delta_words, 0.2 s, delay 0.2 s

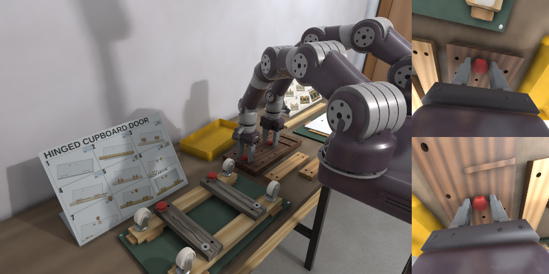R 277 595 1061, 0 100 1, 69 1 -72, 43. L 148 594 941, -1 100 0, -69 0 72, 43. Base. Camera 636, -1 47 88, 100 3 0

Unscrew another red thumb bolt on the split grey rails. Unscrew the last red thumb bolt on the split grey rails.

R up 6 L up 6 B500500500
